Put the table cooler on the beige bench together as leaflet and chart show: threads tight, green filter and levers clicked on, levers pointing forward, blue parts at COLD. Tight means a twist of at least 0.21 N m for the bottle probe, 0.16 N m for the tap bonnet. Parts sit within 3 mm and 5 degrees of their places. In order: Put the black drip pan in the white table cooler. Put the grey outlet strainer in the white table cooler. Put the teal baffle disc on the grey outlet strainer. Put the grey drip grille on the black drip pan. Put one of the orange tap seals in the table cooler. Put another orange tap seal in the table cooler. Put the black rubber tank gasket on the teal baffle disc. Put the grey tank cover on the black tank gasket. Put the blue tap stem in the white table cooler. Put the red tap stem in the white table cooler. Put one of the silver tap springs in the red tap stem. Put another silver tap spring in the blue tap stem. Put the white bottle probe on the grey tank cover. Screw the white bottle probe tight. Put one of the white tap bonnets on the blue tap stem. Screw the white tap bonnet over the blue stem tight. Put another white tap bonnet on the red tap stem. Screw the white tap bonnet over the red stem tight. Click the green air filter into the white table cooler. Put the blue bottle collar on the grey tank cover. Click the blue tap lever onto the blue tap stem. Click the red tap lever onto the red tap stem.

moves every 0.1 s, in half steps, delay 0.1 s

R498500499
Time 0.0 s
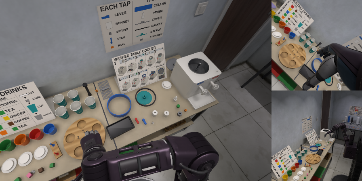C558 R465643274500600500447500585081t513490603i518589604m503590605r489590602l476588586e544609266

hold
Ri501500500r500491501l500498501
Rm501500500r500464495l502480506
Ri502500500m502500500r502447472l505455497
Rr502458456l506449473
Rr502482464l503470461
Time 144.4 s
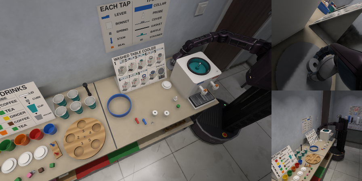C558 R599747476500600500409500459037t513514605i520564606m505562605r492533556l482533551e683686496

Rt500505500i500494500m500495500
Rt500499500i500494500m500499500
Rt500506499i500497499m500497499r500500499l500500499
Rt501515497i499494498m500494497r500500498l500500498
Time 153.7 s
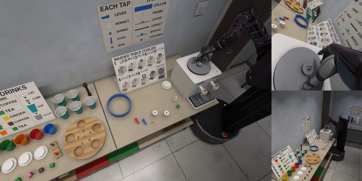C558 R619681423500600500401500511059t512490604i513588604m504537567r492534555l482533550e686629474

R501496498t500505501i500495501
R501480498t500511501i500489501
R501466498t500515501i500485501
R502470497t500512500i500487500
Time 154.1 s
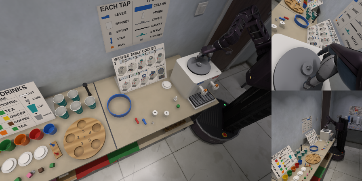C558 R619679424500600500401500511052t513495604i513583605m505537563r492534555l482533550e686628474

Rt500511500i500487500
Rt500512500i500488500
Rt500512500i500488500
Rt500510500i500495500
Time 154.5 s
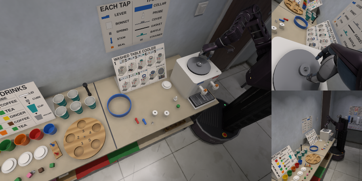C558 R619676423500600500401500511028t513511605i513565605m505537563r492534555l482533550e687627473

Rt500507500i500495500
Rt500502499i500494499m500500499
Rt500502500i500498500
Rt501507499i501494499r500500499 B496504499
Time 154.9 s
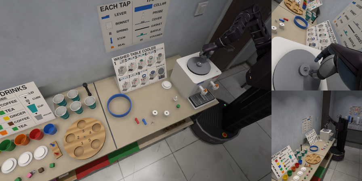C558 R619676423500600500401500511014t513521604i513557605m505537562r492534555l482533550e687627473

Rt500501500i500501500r500500501 B490511499
Rt500505499i500495499r500500499 B483520498
Rt499498501i499503501m500500501r500500501 B477527496
B471533495
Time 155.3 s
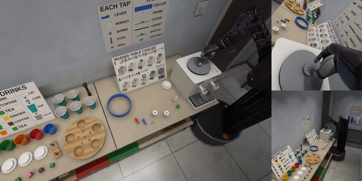C558 R622676419500600500401500511009t513524604i513554605m506537562r492534555l482533550e689627467

B466539495
Rt500499500i500501500 B463544495
B460547494
B457549494
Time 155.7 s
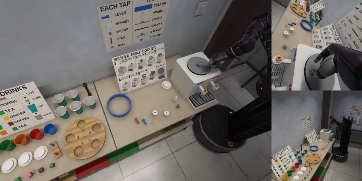C558 R630676399500600500401500513012t512522605i513556606m506537563r492534556l482533550e698627448

B456550493
R502498497 B458549493
B459547494
B462544495
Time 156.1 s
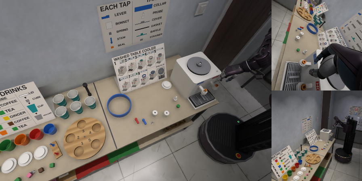C558 R641676374500600500401500515012t512522605i513556605m506537563r492534556l482533550e710627422

B465540495
B470534495
B476528496
B483521498
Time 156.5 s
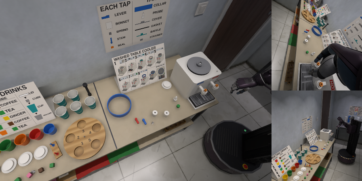C558 R649676354500600500401500516012t512522605i513556605m506537563r492534556l482533550e719628400

B489513499
B495505499
B500502499
B504504499
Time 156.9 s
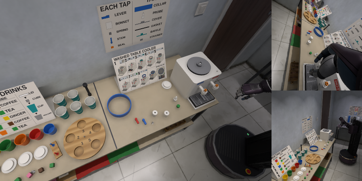C558 R651676346500600501401500517012t512522605i513556605m506537563r492534556l482533550e721628392

B507508499
B509512498
B511516497
B514519497
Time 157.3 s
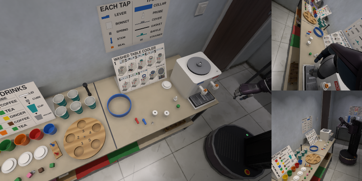C558 R648676346500600500401500517012t512522605i513556605m506537563r492534556l482533550e718628391

B516521497
B518524496
B521528495
B524531495
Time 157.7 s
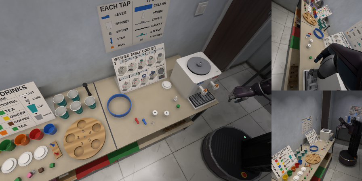C558 R638676341500600500402500518012t512522605i513556605m506537563r492534556l482533550e709628385

B525533495
B527536494
B529539493
B531541493
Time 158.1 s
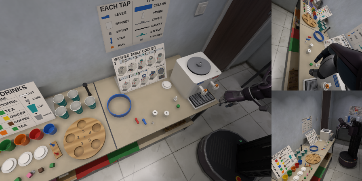C558 R622676334500600500402500520012t512522605i513556605m506537563r492534556l482533550e694628377

B533544493
B535546493
B537548492
B538550491
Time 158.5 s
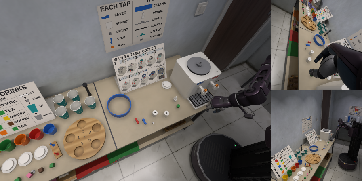C558 R602676326500600500402500522012t512522605i513556605m506537563r492534556l482533550e674628367

B540552491
B540553492
B541554491
B543556490
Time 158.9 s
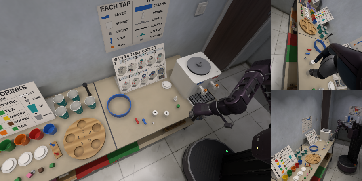C558 R577676316500600500403500525012t512522605i513556605m506537563r492534556l482533550e651628356

B543557491
B544558491
B544558490
B545559490
